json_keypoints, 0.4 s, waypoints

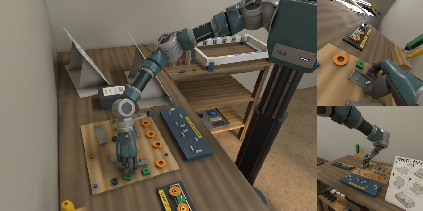R 569 -310 27, -1 1 -100, 63 77 0, 30, tips 15 24 125, 24 69 125, 6 69 125, -10 40 66, -21 39 60. Base. Camera 968 119 754, -63 -49 -60, -64 77 4
{"arm": {"points": [570.1, -311.2, 147.0, 553.4, -329.3, 26.9, 584.9, -290.8, 27.1], "thumb": [14.7, 24.3, 124.7], "index": [23.9, 68.8, 125.1], "middle": [6.0, 69.3, 125.3], "ring": [-10.0, 40.2, 65.8], "little": [-21.3, 39.0, 59.6]}, "base": [0.0, 0.0, 0.000]}

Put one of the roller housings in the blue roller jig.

{"arm": {"points": [570.3, -311.0, 147.2, 557.4, -324.9, 27.1, 581.3, -295.2, 27.2], "thumb": [14.8, 32.0, 124.7], "index": [23.9, 64.7, 125.1], "middle": [6.0, 63.1, 125.3], "ring": [-10.0, 40.3, 65.8], "little": [-20.7, 39.2, 58.6]}, "base": [-0.4, -0.1, 0.000]}
